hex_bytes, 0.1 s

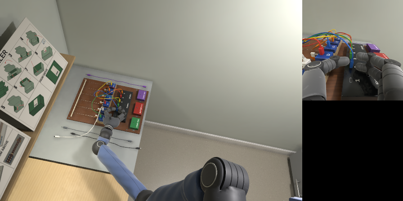R -63 1490 890, 23 23 95, 97 -8 -21, 16, tips 0 -20 158, 15 18 160, -15 19 160. Base. Camera 1557, 10 83 55, 99 -12 0

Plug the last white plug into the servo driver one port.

84C81277081B7EF775E428007F280080080E7FF80080C801800800800
